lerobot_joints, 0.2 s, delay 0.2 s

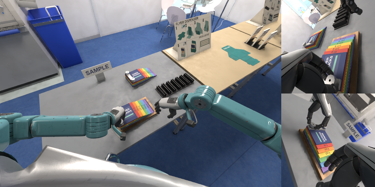R joints 50 34 -71 107 60 -56 -7, 393 -40 118, 0 0 -100, 32 95 0, 39, tips 15 20 124, 21 74 126, 4 74 125. L joints 29 50 -74 133 2 -82 78, 322 167 82, 0 0 -100, -100 3 0, 19, tips 15 -30 124, 21 -64 125, 4 -64 124. Torso joints 438. Base. Camera 104 16 637, 60 13 -79, 21 -98 0
{"right_j1.pos": 50.1, "right_j2.pos": 34.3, "right_j3.pos": -70.9, "right_j4.pos": 106.6, "right_j5.pos": 59.8, "right_j6.pos": -55.7, "right_j7.pos": -7.0, "right_grip.pos": 41, "right_thumb_x.pos": 14.7, "right_thumb_y.pos": 19.8, "right_thumb_z.pos": 124.0, "right_index_x.pos": 21.2, "right_index_y.pos": 73.9, "right_index_z.pos": 125.7, "right_middle_x.pos": 4.0, "right_middle_y.pos": 73.9, "right_middle_z.pos": 125.5, "left_j1.pos": 28.5, "left_j2.pos": 49.7, "left_j3.pos": -73.5, "left_j4.pos": 133.2, "left_j5.pos": 1.7, "left_j6.pos": -81.6, "left_j7.pos": 77.6, "left_grip.pos": 20, "left_thumb_x.pos": 15.5, "left_thumb_y.pos": -30.1, "left_thumb_z.pos": 123.8, "left_index_x.pos": 20.7, "left_index_y.pos": -64.4, "left_index_z.pos": 124.9, "left_middle_x.pos": 3.8, "left_middle_y.pos": -63.6, "left_middle_z.pos": 124.3, "t1.pos": 437.7, "forward.pos": 0.0, "left.pos": 0.0, "turn_left.pos": 0.0}

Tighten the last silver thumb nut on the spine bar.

{"right_j1.pos": 50.0, "right_j2.pos": 34.3, "right_j3.pos": -70.9, "right_j4.pos": 106.5, "right_j5.pos": 59.8, "right_j6.pos": -55.6, "right_j7.pos": -7.1, "right_grip.pos": 41, "right_thumb_x.pos": 14.6, "right_thumb_y.pos": 19.7, "right_thumb_z.pos": 124.0, "right_index_x.pos": 21.2, "right_index_y.pos": 74.0, "right_index_z.pos": 125.7, "right_middle_x.pos": 4.1, "right_middle_y.pos": 74.7, "right_middle_z.pos": 125.8, "left_j1.pos": 47.3, "left_j2.pos": 62.5, "left_j3.pos": -86.4, "left_j4.pos": 126.0, "left_j5.pos": 34.9, "left_j6.pos": -39.0, "left_j7.pos": 25.9, "left_grip.pos": 4, "left_thumb_x.pos": 16.6, "left_thumb_y.pos": -46.1, "left_thumb_z.pos": 118.6, "left_index_x.pos": 20.7, "left_index_y.pos": -52.4, "left_index_z.pos": 121.9, "left_middle_x.pos": 4.4, "left_middle_y.pos": -59.3, "left_middle_z.pos": 123.3, "t1.pos": 438.4, "forward.pos": 0.1, "left.pos": -0.2, "turn_left.pos": 0.0}
